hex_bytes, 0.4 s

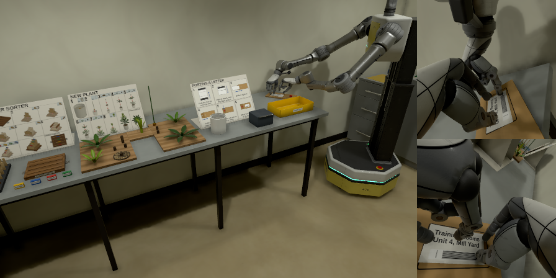R 489 744 2160, 0 100 0, -83 0 -55, 9, tips 16 32 135, 16 67 136, 7 47 80, -11 43 71. L 558 718 2123, -37 90 24, 80 44 -41, 12, tips 15 -31 134, 17 -70 135, 7 -47 80, -11 -43 71. Base. Camera 1530, -2 47 88, 100 5 0

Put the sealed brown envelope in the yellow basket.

800800800800800800E627FF8147F78008008008008008008008008007FC8057587E58077FBCBF7F385C8008027A5800800800800800800800800800800
